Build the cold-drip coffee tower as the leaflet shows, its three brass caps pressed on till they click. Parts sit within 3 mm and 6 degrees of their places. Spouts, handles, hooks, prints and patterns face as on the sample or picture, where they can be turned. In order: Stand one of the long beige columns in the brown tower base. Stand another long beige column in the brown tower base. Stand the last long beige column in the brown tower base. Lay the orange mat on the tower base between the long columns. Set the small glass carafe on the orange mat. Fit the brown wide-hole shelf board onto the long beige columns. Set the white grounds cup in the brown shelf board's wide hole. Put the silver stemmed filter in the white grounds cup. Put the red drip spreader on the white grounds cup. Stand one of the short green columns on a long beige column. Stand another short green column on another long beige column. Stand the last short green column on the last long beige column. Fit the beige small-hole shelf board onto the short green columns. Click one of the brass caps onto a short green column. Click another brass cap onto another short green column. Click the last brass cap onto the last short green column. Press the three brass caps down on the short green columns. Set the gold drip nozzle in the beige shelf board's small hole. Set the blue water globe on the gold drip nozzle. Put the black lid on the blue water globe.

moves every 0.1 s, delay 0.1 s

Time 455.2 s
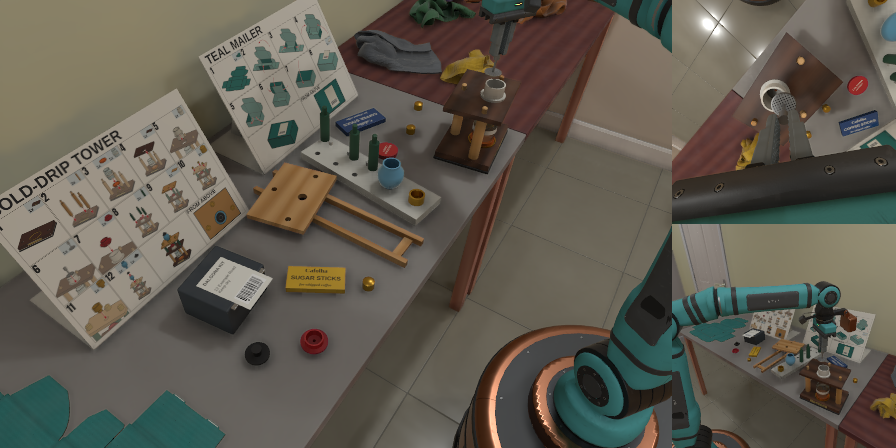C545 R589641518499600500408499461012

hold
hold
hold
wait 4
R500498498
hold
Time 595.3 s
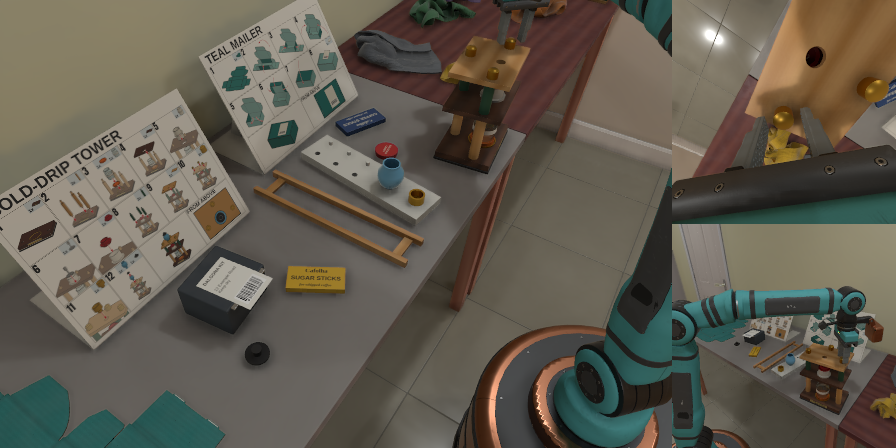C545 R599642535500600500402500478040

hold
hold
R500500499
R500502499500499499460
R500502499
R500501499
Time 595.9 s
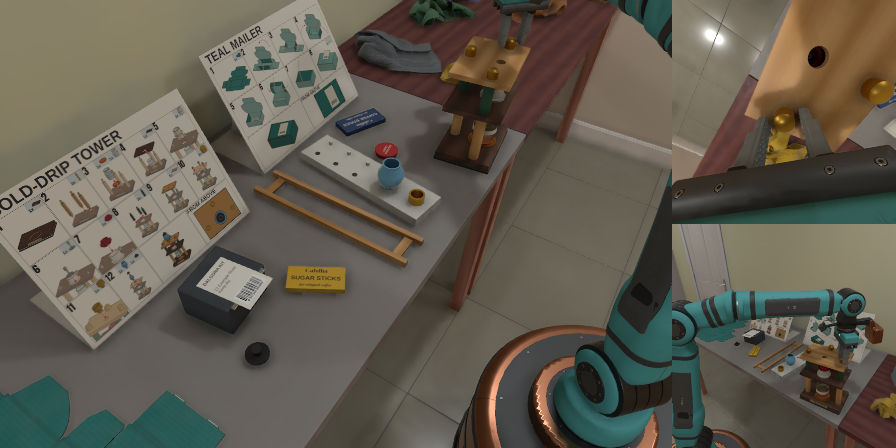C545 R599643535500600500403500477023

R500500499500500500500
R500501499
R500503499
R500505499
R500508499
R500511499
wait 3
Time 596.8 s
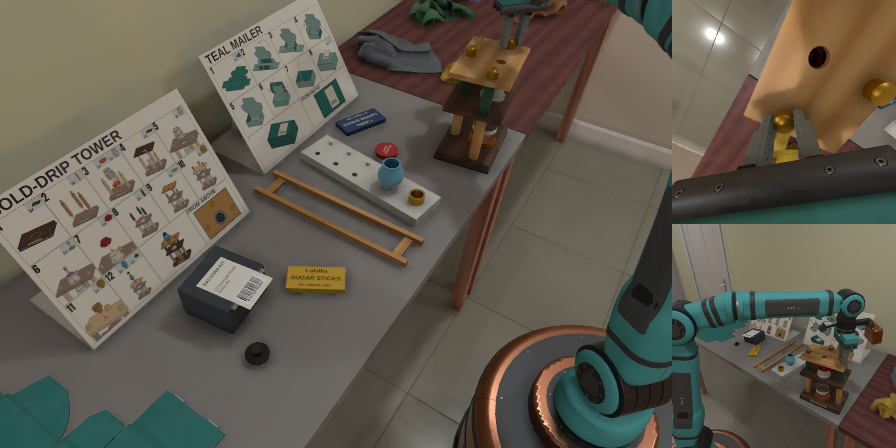C545 R599644535500600500403500477024

hold
R500503499
R500498499
R500497499
hold
hold
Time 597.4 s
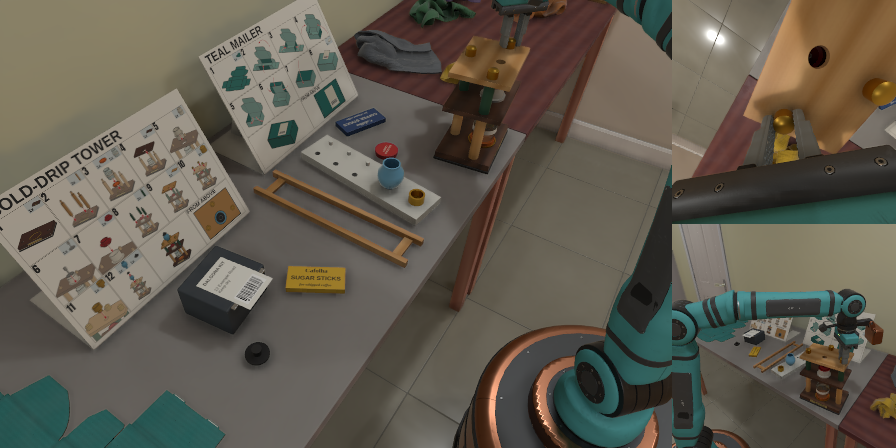C545 R599644536500600500403500477023

hold
hold
hold
R500497498
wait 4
R500500498
R500503498
R500505499
R501506499
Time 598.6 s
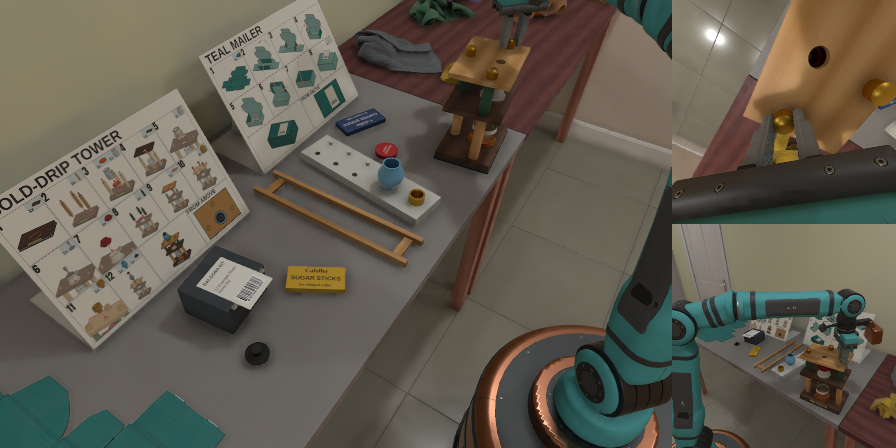C545 R599644535500600500403500477023

R500507499
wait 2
R500502499
R500498499
R500497499
hold
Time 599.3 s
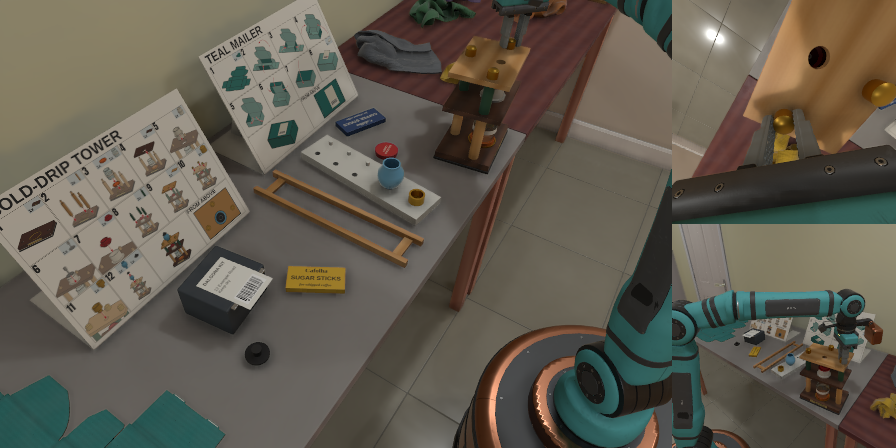C545 R599644535500600500403500477023

hold
R501497498
hold
hold
hold
R500496499
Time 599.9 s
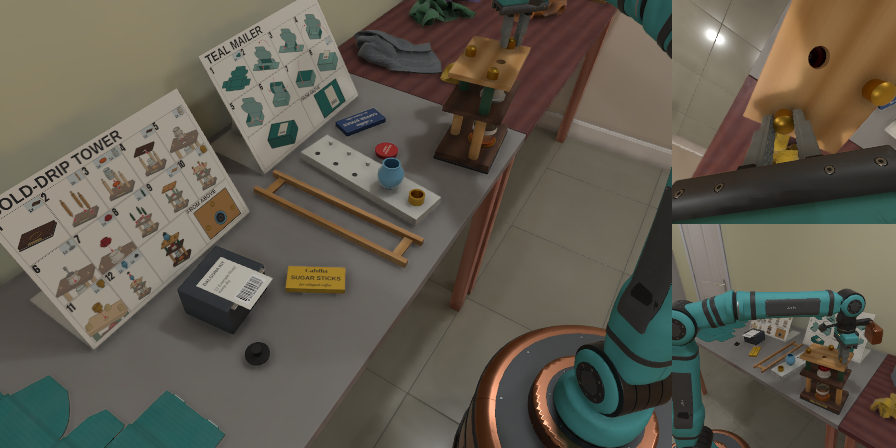C545 R599643535500600500403500477023

R500495499
hold
hold
hold
R500501498
R500504498
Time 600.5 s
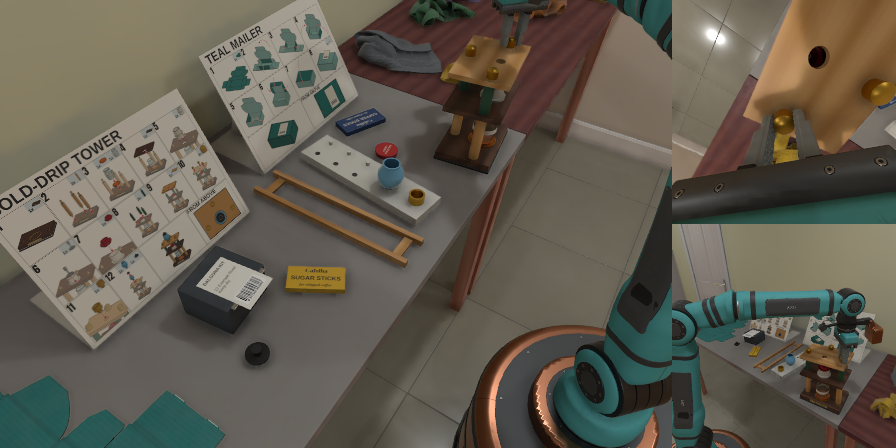C545 R599643535501600500403501477023

R500507498
R500507499
R500507499
hold
R500503499
R500499499500500500517
hold
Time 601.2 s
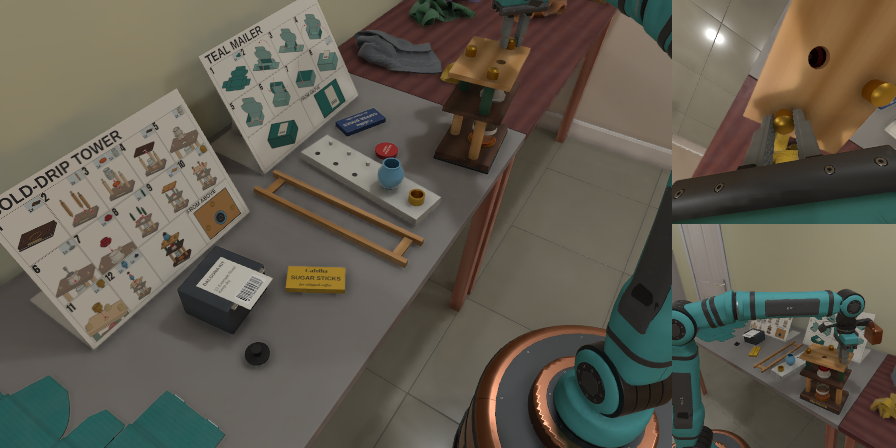C545 R599644535500600500403500477023

hold
R501497498
R501496498
R501493499
R500488499
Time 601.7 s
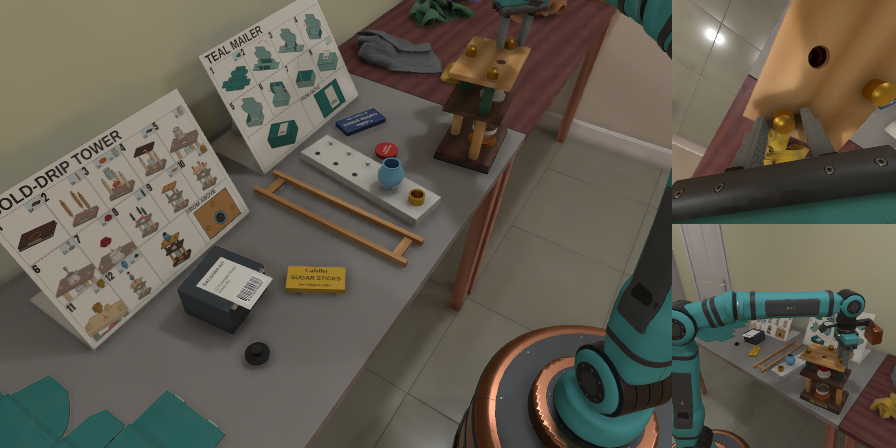C545 R599644535500600500403500477040

R499482498
R496477497
R486474493
R474473489
R458478483
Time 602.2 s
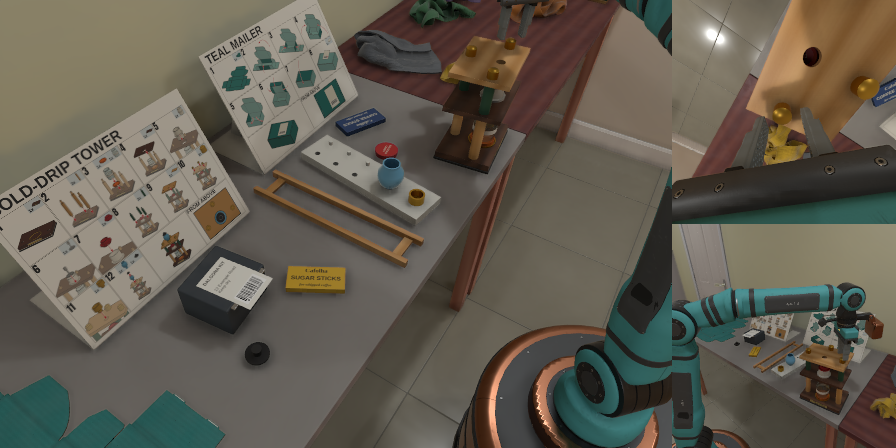C545 R597636535500600500403500477040

R448486479
R448498479
R455510481
R469519486
R482522491
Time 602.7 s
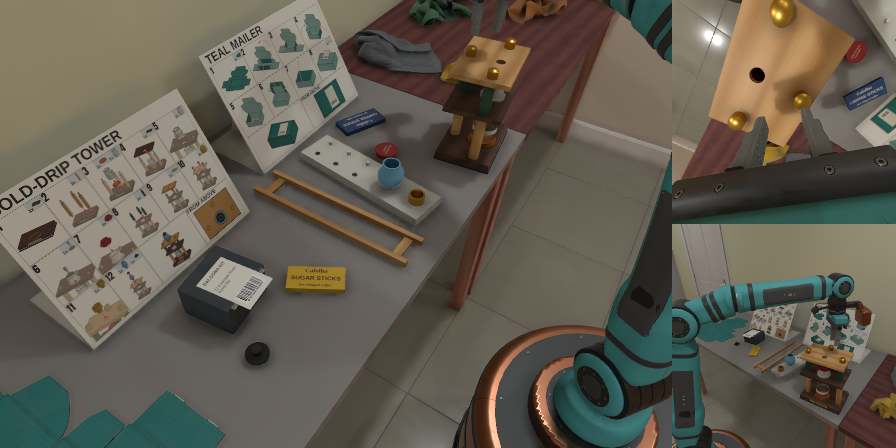C545 R580633528501600500403501477040

R492520495
R498517497
R499510499
R500505499
hold
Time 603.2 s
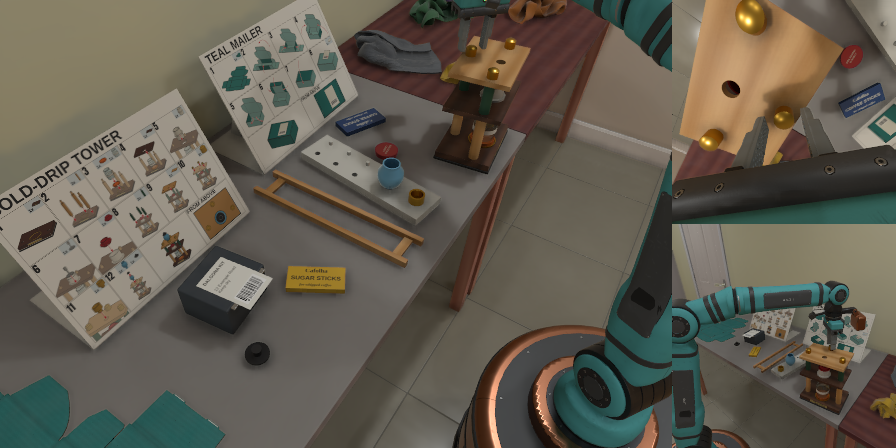C545 R575642527500600500403500477040

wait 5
R500499499
hold
hold
R501502499
R501504499500501501460
R501504499
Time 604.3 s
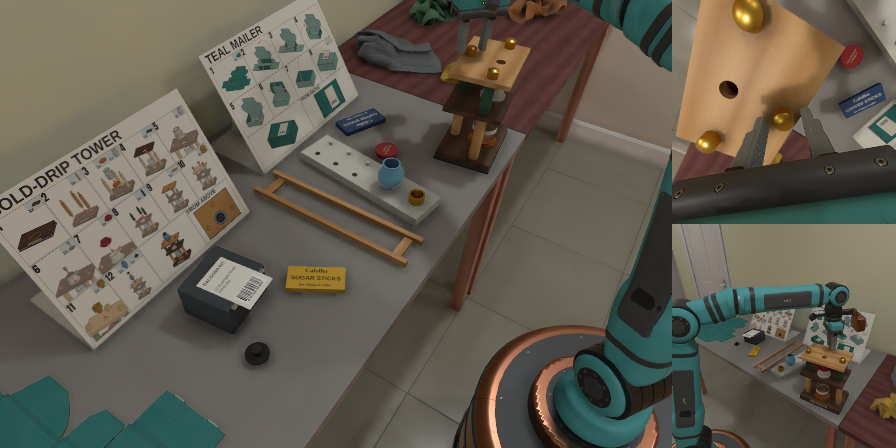C545 R575643527500600500403500477034

hold
R500501498500500500500
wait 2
R500499499
R500497499
hold
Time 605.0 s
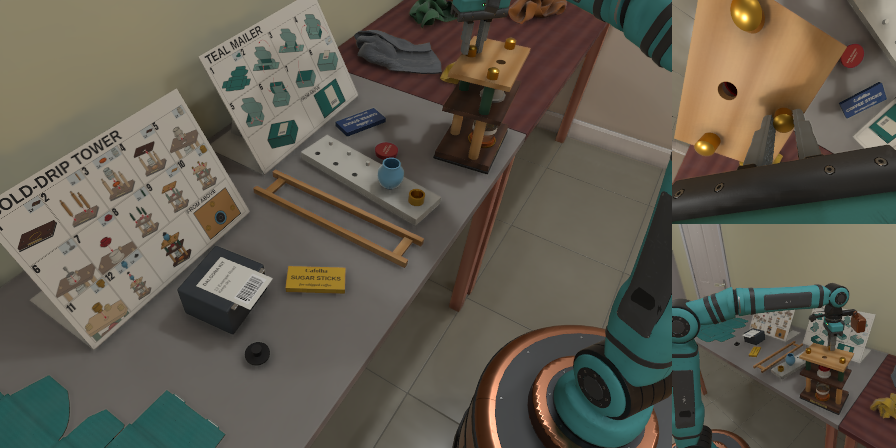C545 R575643527500600500402500478023

hold
hold
R501499498
R501500498500500500517
hold
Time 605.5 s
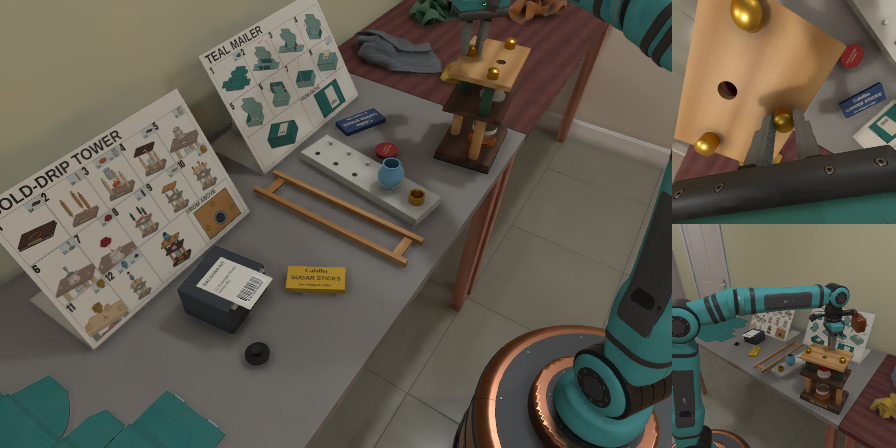C545 R575643527500600500402500478029

hold
hold
R500498499
R500493499
R500487498
R499478497
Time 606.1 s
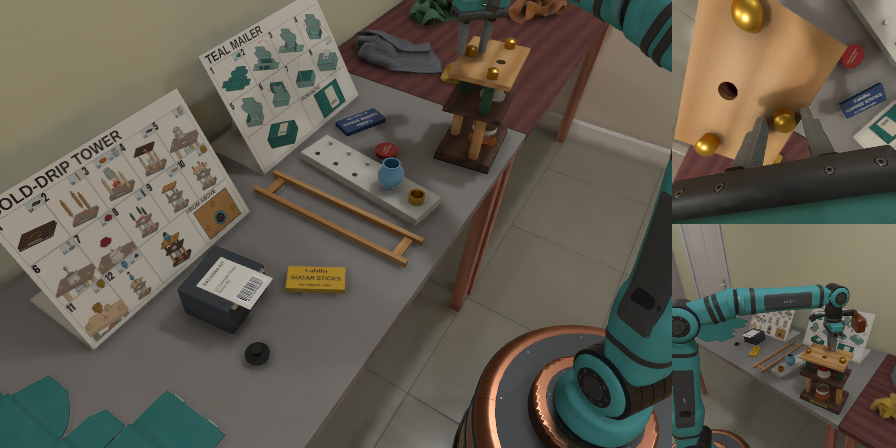C545 R575643527500600500402500478040

R498472493500500500514
R493470482
R489472470
R484480453
R481490442
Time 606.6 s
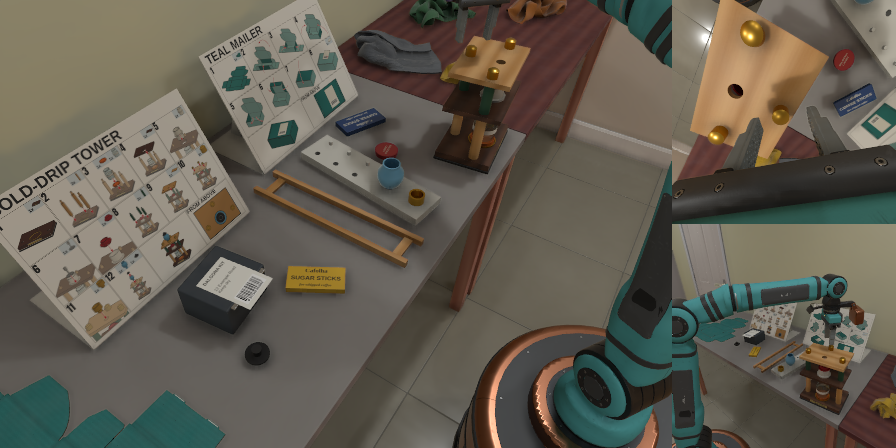C545 R573633521500600500402500478054

R481502435
R482512433
R483523434
R482530437
R481538441
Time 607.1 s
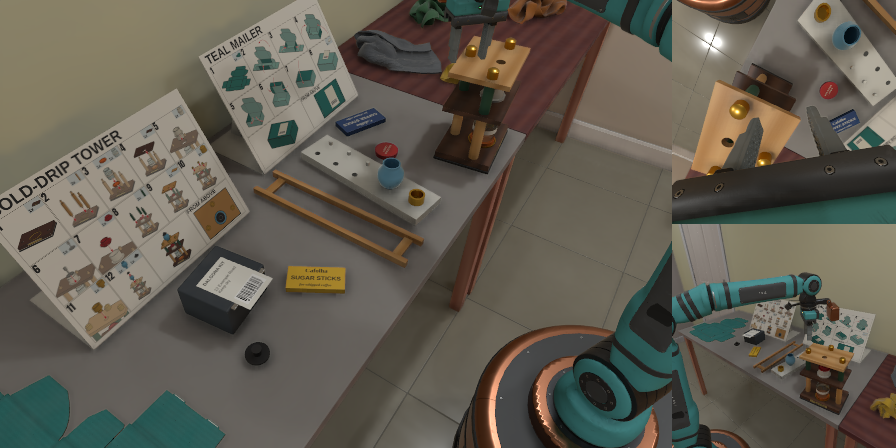C545 R565636496500600500402500478054

R480543446
R479549452
R478552457
R476555462
R475557466
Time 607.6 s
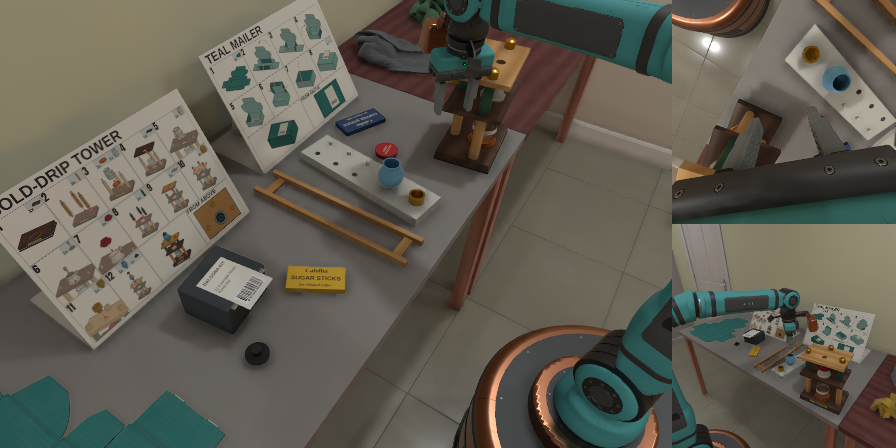C545 R556655476500600500402500478054

R475560470
R475561474
R478558479
R481552483
R487540489
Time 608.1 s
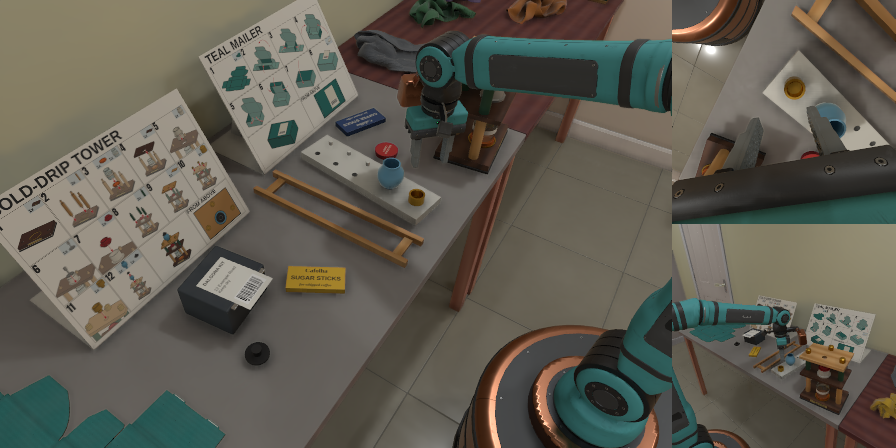C545 R546679466500600500402500478054

R492528493
R497515497
R499506498
hold
hold
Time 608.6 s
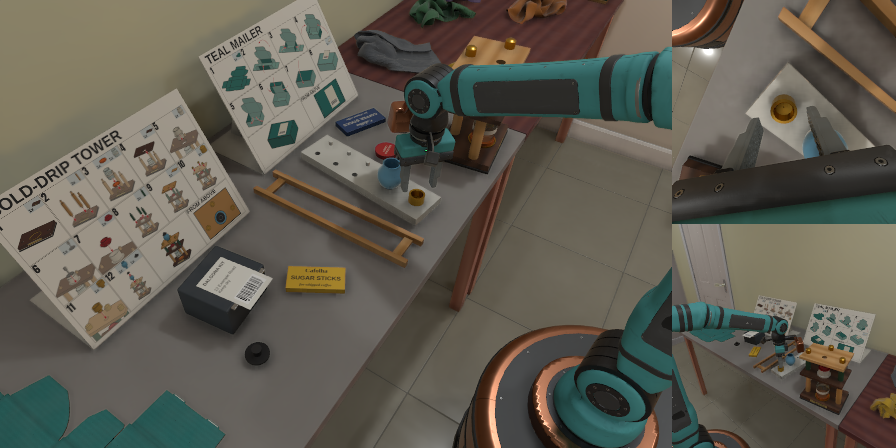C545 R543689464500600500402500478054

hold
R501503500
R501507500
R501513500
R501517500501500499500
R501518500
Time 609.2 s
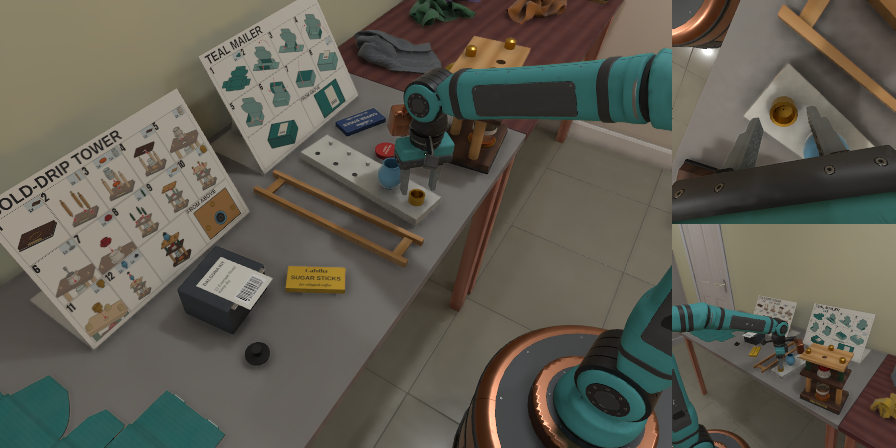C545 R543692464500600500402500478054

R500517500
R500513499
R500508499
R501504499
hold
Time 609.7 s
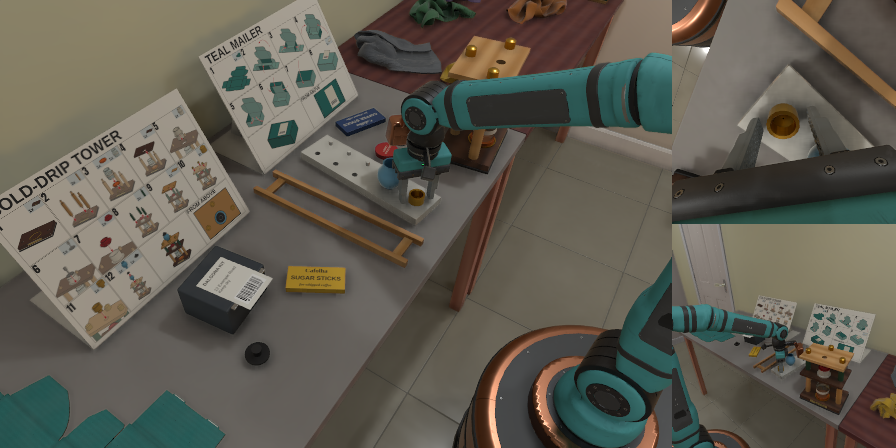C545 R543698464501600500402501478054

hold
R501499500500500501460
R501499500500500501460
R501499499500500500460
R500499499500500500490
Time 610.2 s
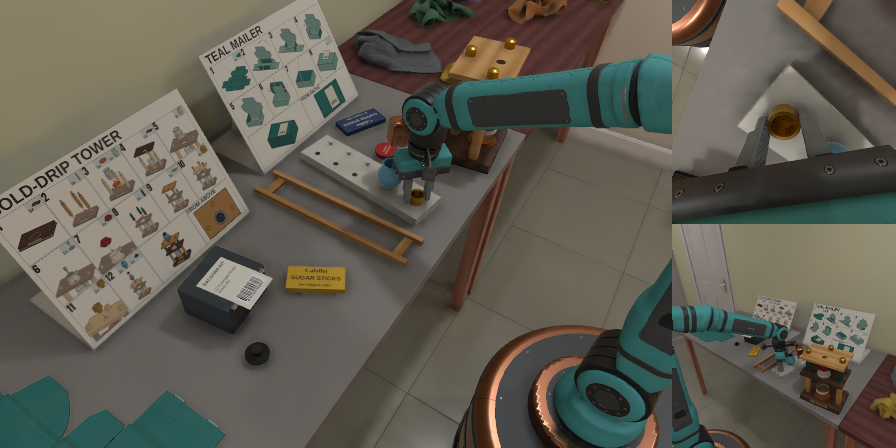C545 R543698464500600500402500478035

R500498499500499500490
R500494499500500500490
R501488500
R501480500500500500500
R502473500
R506463502
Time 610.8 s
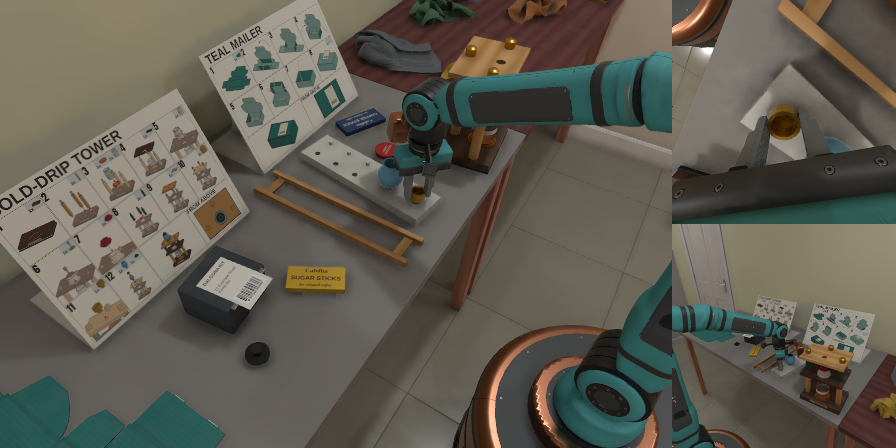C545 R543694464500600500403500478035

R512454505
R519445509
R525438513
R529436516
R532435518
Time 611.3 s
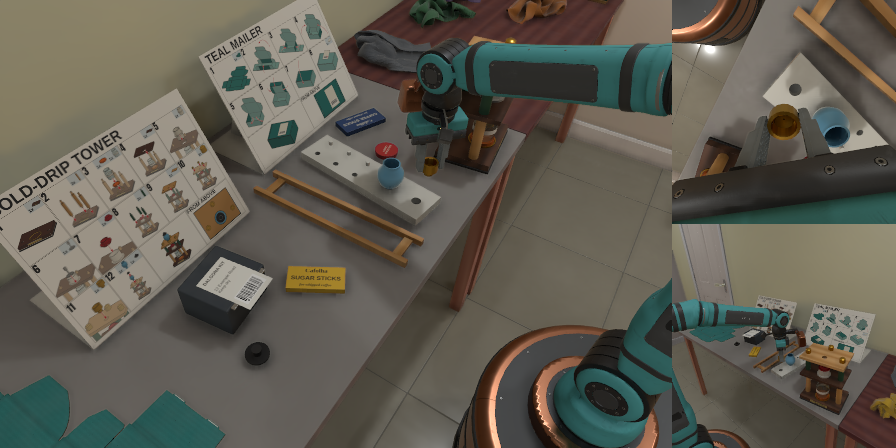C545 R550672468500600500403500478035

R533436520
R534437521
R535439523
R536440525
R536442530
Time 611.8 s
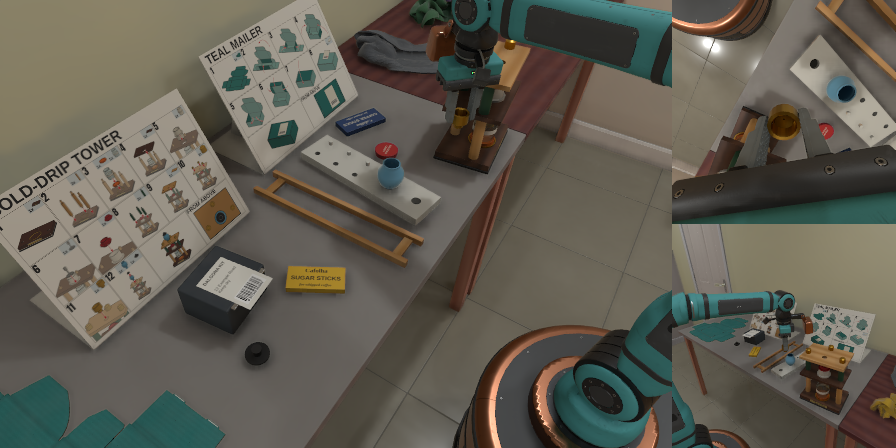C545 R564647476500600500403500478035

R536445534
R535452541
R535459548
R532472555
R530484561
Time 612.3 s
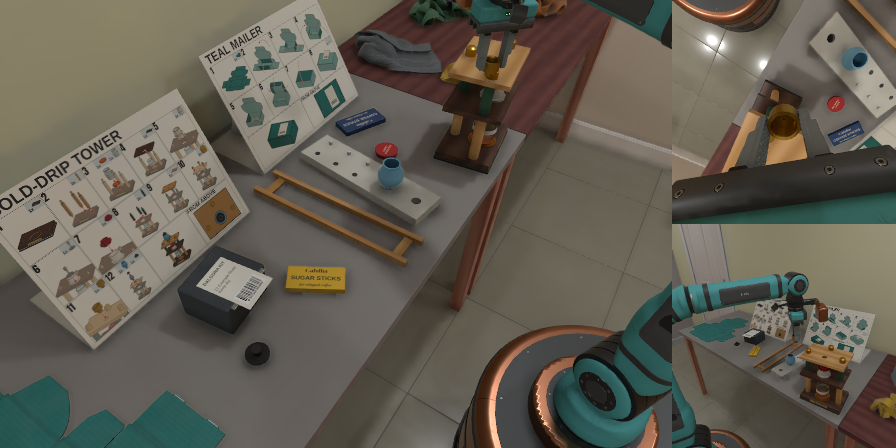C545 R578629493500600500403500478035

R529497563
R528507562
R525516551
R521522538
R514522522
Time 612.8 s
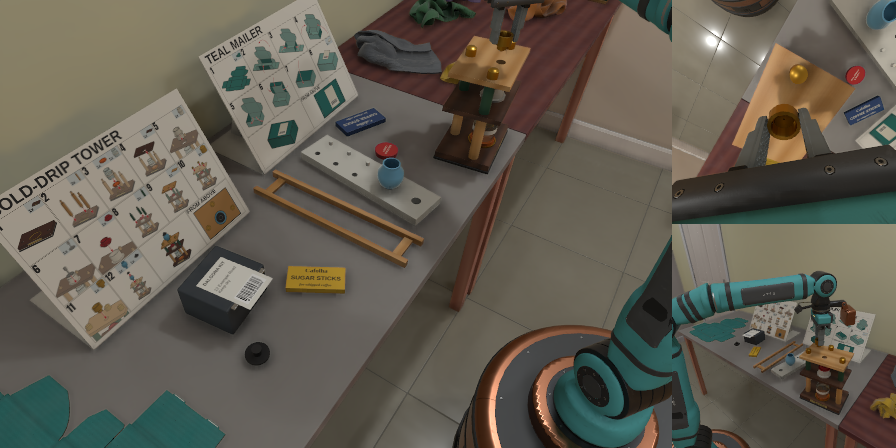C545 R589632516500600500403500478035

R508519510
R503512503
R501506500
hold
hold
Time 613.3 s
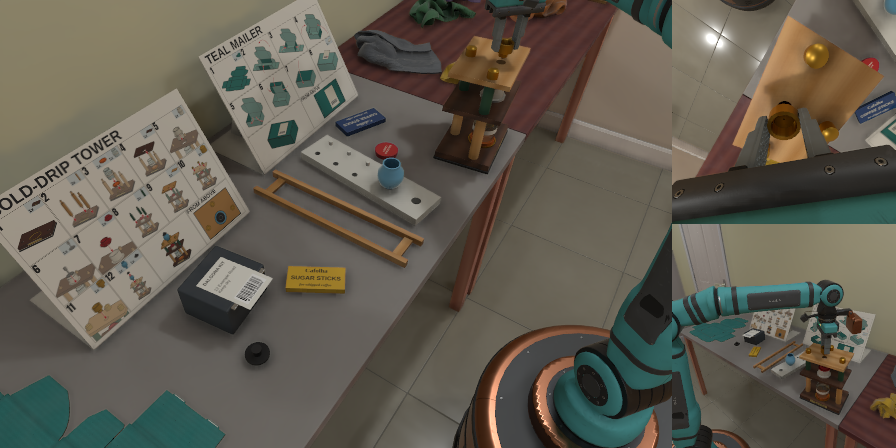C545 R591637519500600500403500478035

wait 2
R500500498
R500503498
R500504498
R500505498
R500505499
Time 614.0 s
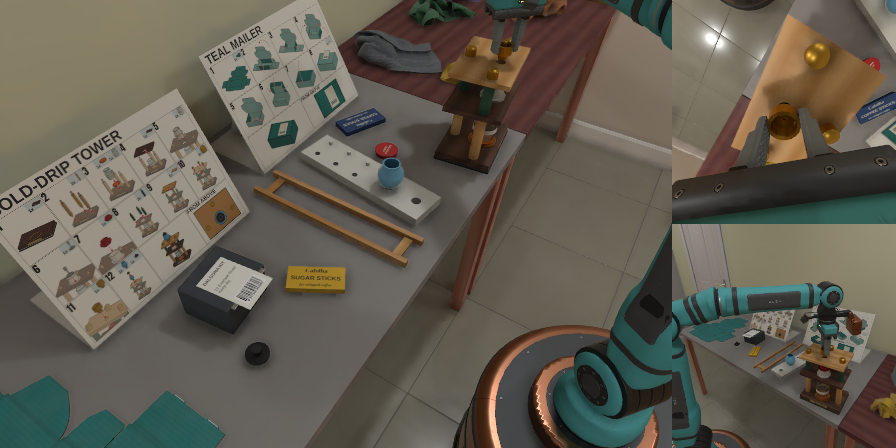C545 R591639519500600500403500478035

R500505499
R500506499
R500506498
R500505498
R500505498
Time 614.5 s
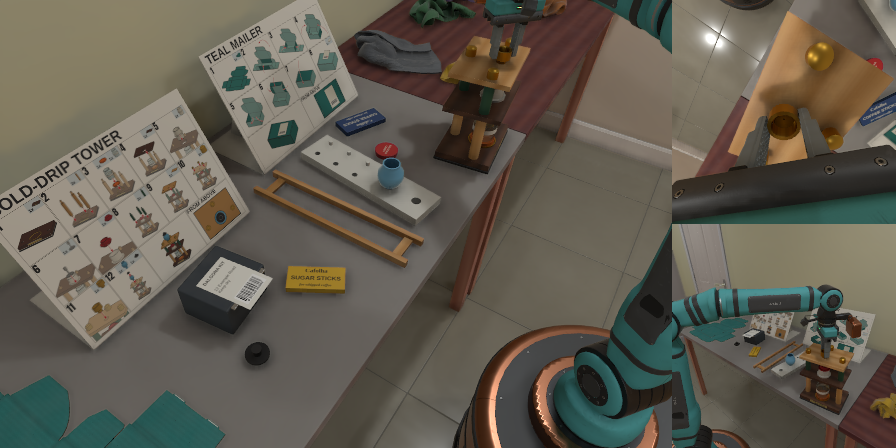C545 R591642519500600500403500478035

R500505499
R501505499
hold
hold
R500500498
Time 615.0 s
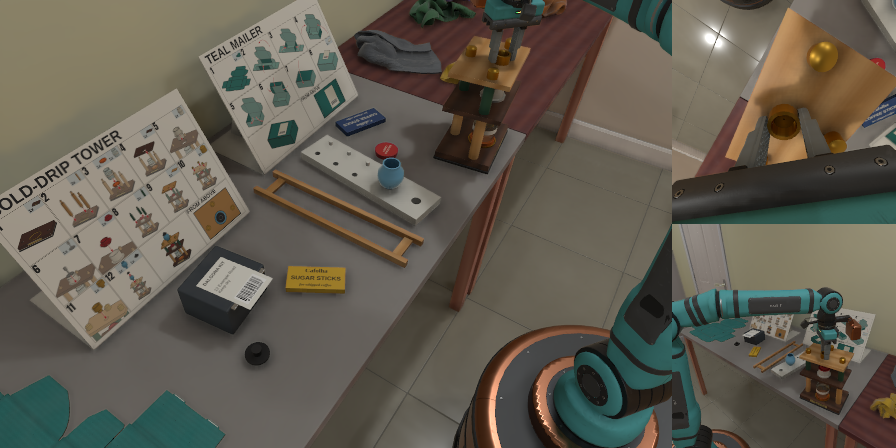C545 R591644519500600500403500478035

hold
hold
R500498499
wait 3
R501499498500500500515
hold
hold
R500499499
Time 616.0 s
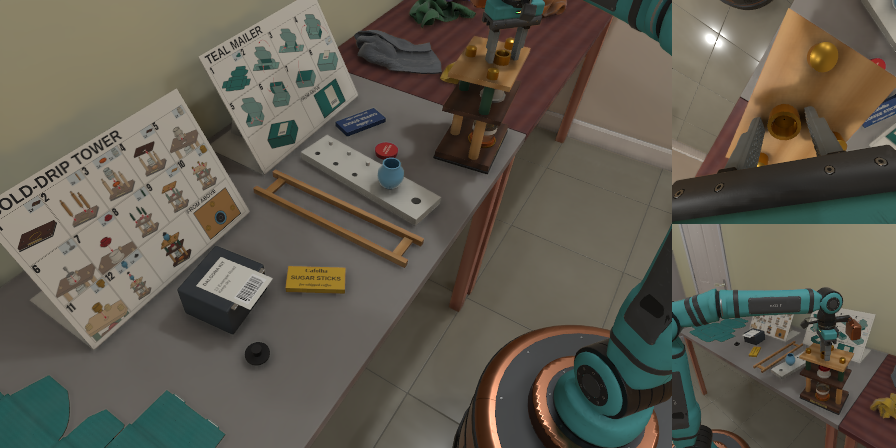C545 R591644519500600500403500478050

R500496499
R500492499
R499484498501500501500
R496475496
R489467491501500500528
R477464482
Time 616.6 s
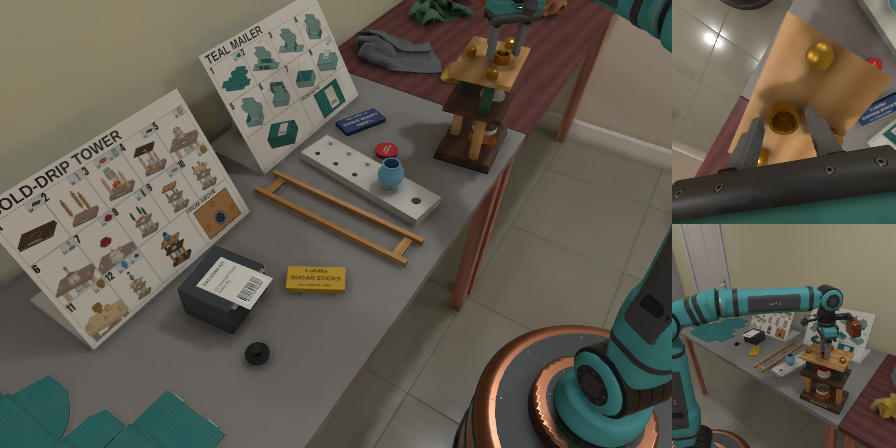C545 R590639519500600500403500478052

R464466472500500500500
R452474464
R446486460
R443502458
R444517459
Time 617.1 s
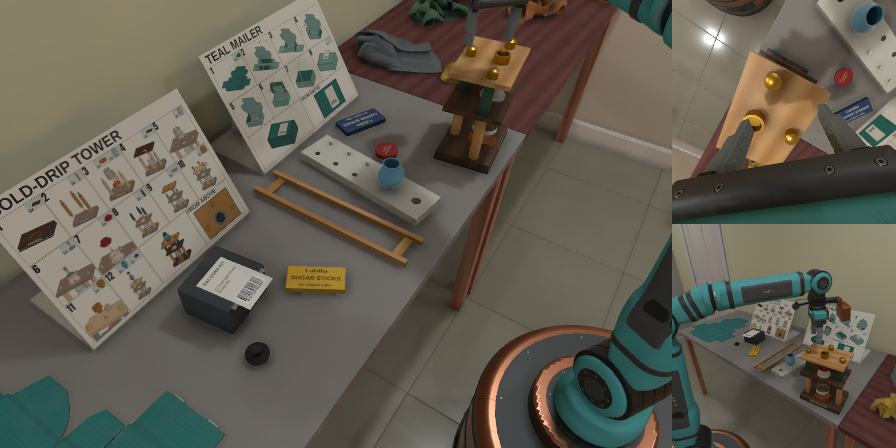C545 R574629507500600501403500478078

R446530460
R449539462
R452545464
R455550466
R457553468
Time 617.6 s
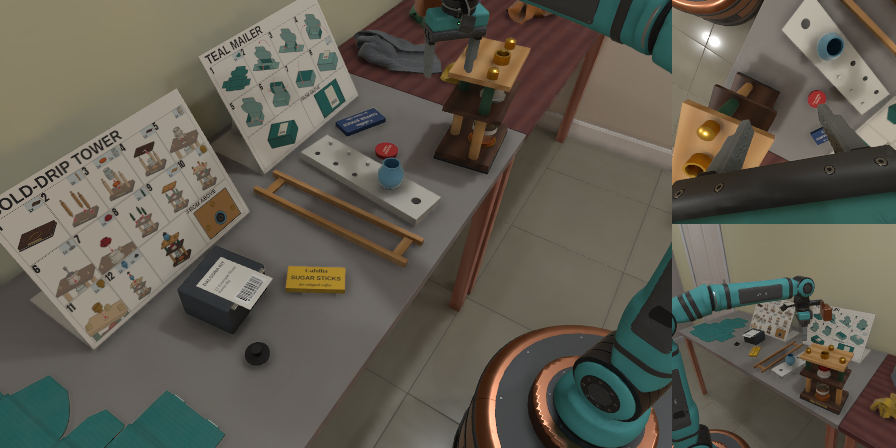C545 R552642493500600501403500477078

R458555469
R460556470
R463556472
R467553475
R473547479
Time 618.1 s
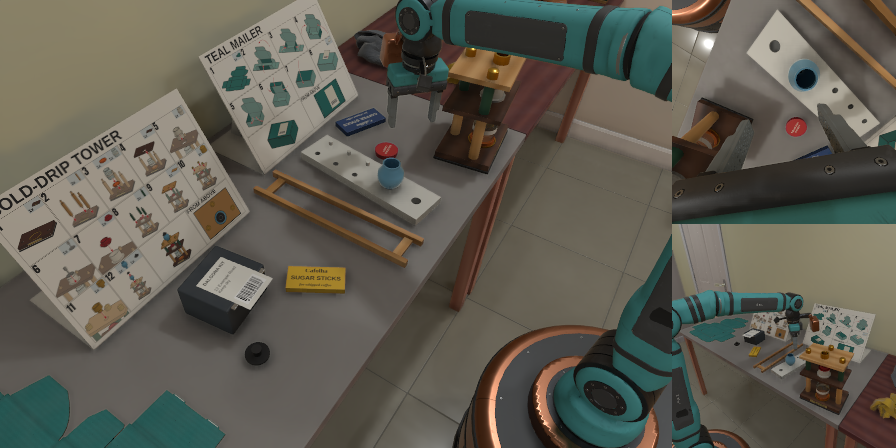C545 R537662482500600501403500478078

R482536486
R490524491
hold
R499505498
R500501499
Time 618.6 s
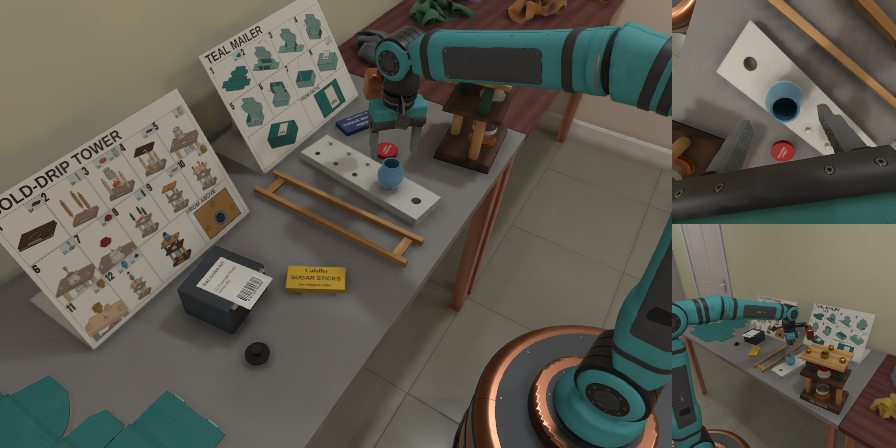C545 R529677477500600501403500477078

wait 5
R501499500
hold
hold
R500499500
hold
hold
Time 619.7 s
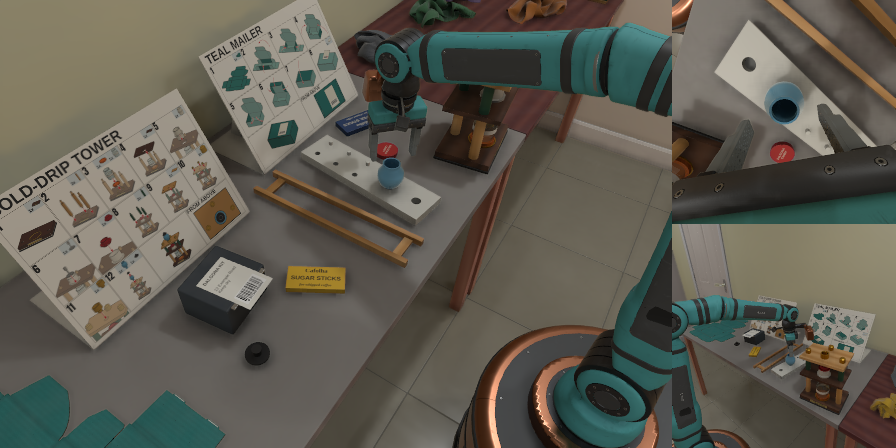C545 R529677477500600501403500477078

R500504499499500499500
R500509498
R500518498
R501524499
R501528499
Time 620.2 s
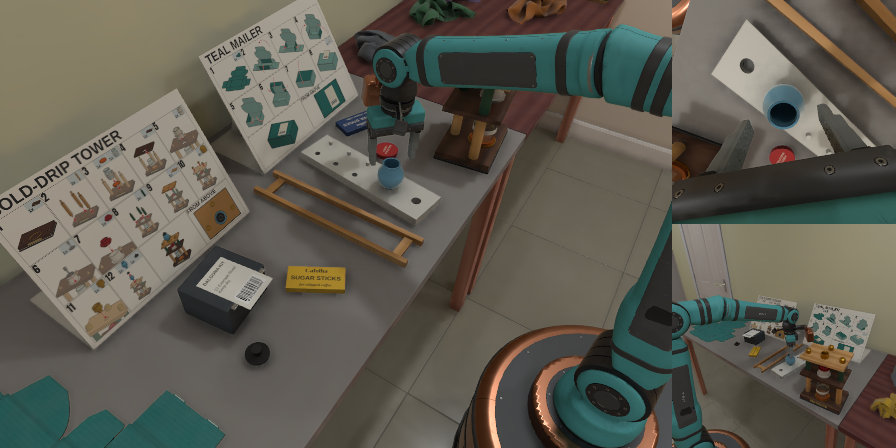C545 R529682477501600500403500477078

R501529499
R500527499
R501523499
R501516500
R501510500
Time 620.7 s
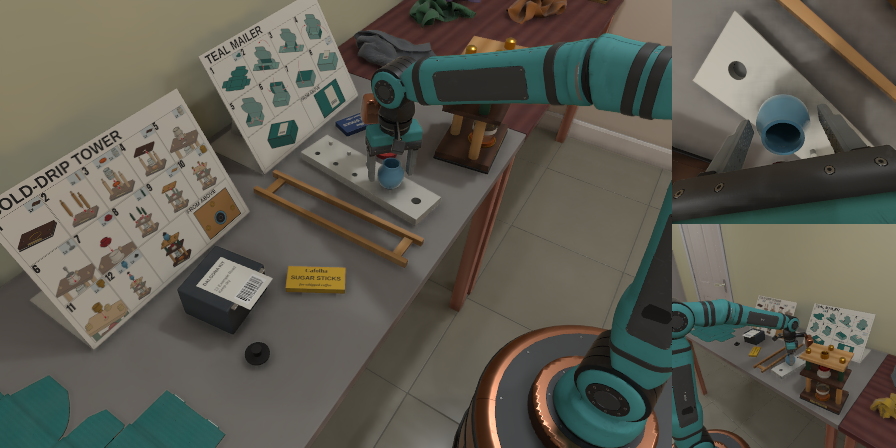C545 R529693476501600499403501477078

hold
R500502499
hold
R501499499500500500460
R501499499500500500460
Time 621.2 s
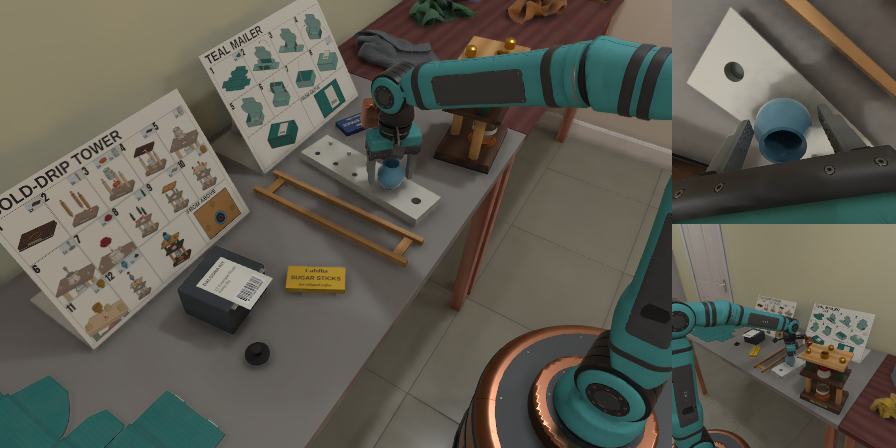C545 R529694476501600500403500477078

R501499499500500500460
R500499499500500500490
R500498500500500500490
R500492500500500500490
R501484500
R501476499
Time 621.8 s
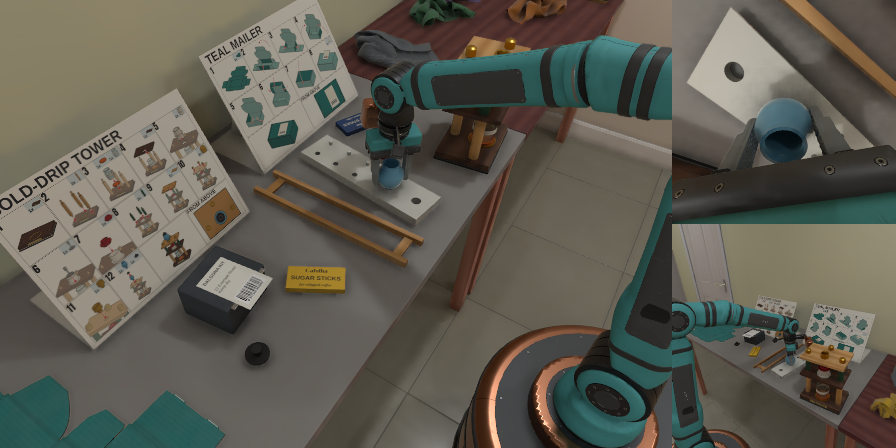C545 R529694477501600499403501477059

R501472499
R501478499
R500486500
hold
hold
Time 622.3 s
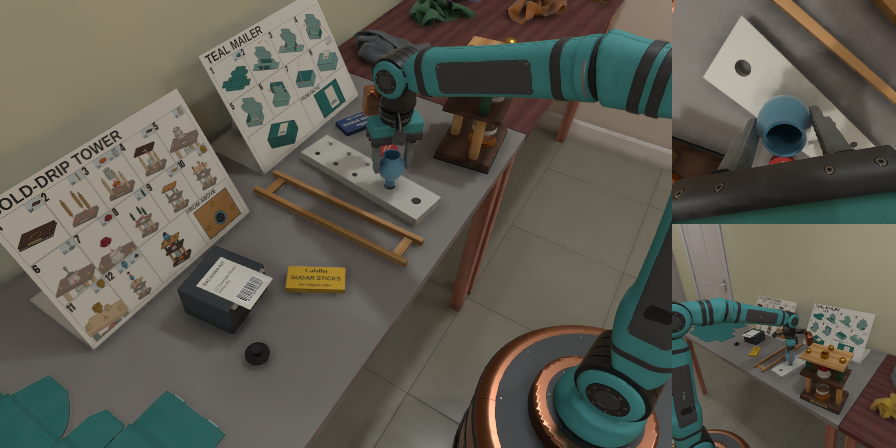C545 R529686476501600500403501478059

hold
R501499499
R500500497
R500502496
R500504496
R500506498
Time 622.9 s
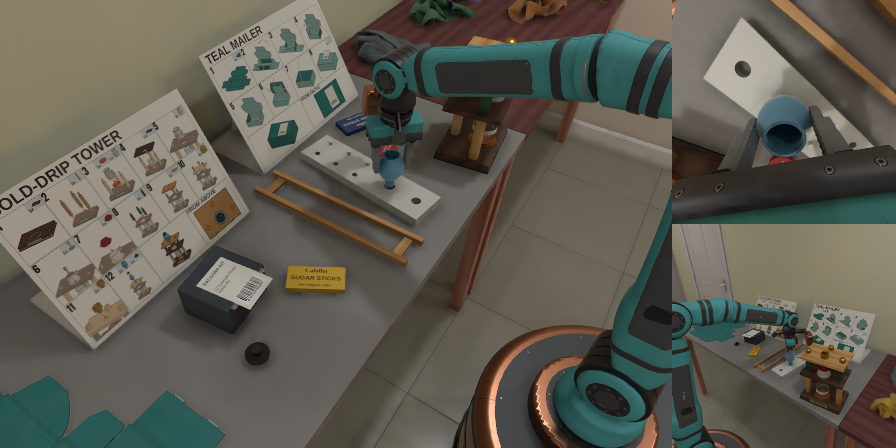C545 R529686476501600500403501477059

R500507499
R500507499
R501507499
R500499499500500500500
hold
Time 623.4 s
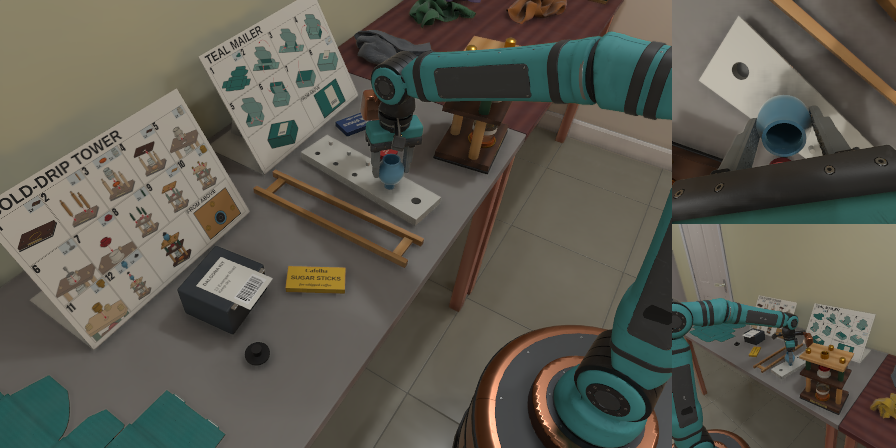C545 R529689476501600500403501477059

hold
hold
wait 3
R501498499500500501500
hold
R501500500
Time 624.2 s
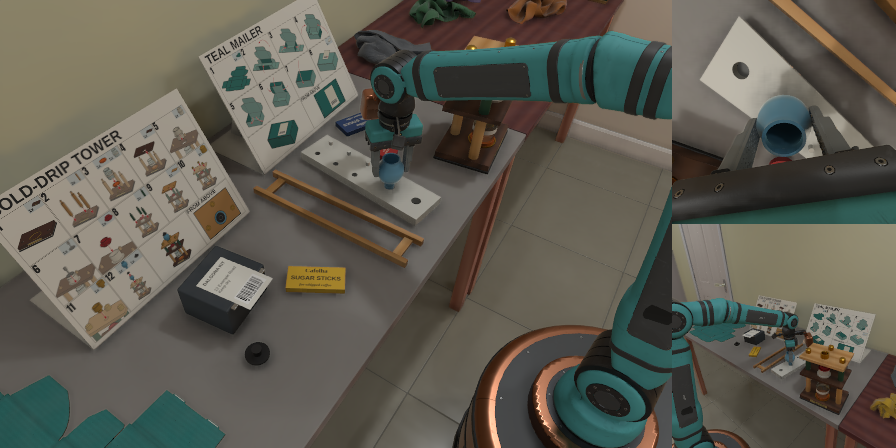C545 R529688476501600500403501477059

R501502500
R500504500
R500505500
R500505500
R501505500
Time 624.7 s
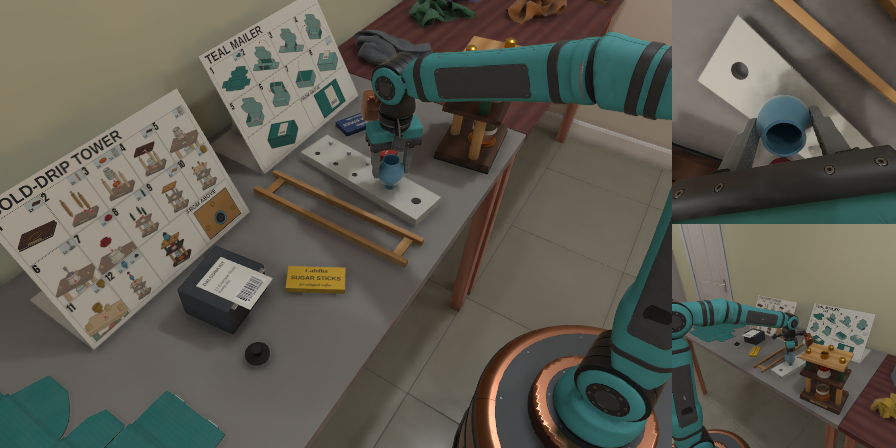C545 R529689476500600500403500477059

R501505499
R501504499
R500503499
hold
hold
